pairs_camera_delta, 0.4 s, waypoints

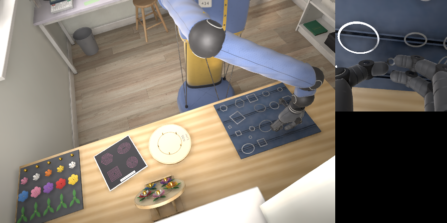R 581 79 1092, 14 51 85, 93 -35 6, 6, tips 0 -16 159, 15 14 160, -15 9 159. Base. Camera 1848, -13 -52 -84

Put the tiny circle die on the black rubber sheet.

position x=-149 y=+26 z=-14 rotation rx=+0.2 ry=-1.1 rz=-1.7 grip=-2 thumb thumb_x=+0 thumb_y=+1 thumb_z=-1 index index_x=+0 index_y=-2 index_z=-1 middle middle_x=+0 middle_y=+0 middle_z=+0 | base forward=+0 left=+0 turn_left=+0.0
